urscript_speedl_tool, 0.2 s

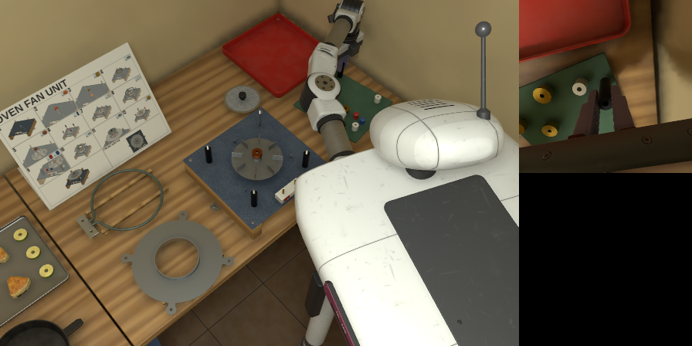R 270 1257 1280, 0 100 0, 75 0 66, 16. Base. Camera 1311, 0 83 56, 100 0 0

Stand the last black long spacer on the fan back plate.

speedl(in_tool([0.000, 0.000, 0.000, 0.00, 0.00, 0.00]), a=5)
rq_move(255)
set_base([0.000, 0.000, 0.00])
